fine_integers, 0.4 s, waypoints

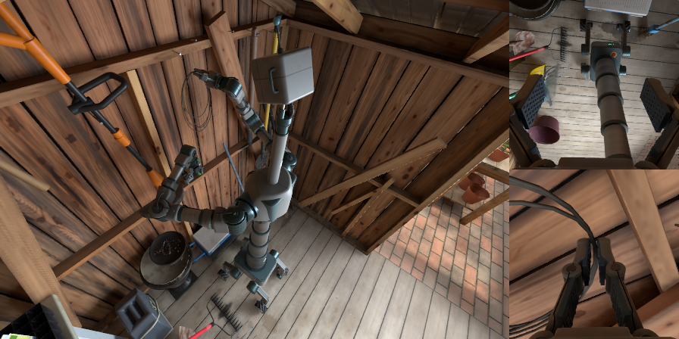R 541 -113 1784, 100 5 5, -2 -45 89, 7. L 440 108 1255, 0 0 -100, 0 -100 0, 96. Base. Camera -278 591 2241, 36 -57 -74, -81 -58 6
54125,-11306,178435,14833,9672,16117,693,43989,10795,125507,31393,-3,37,9599,0,0,0

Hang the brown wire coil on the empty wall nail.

53257,-9195,191015,14502,9551,16670,13,43960,10851,125523,31390,-2,39,9599,-6,2,1
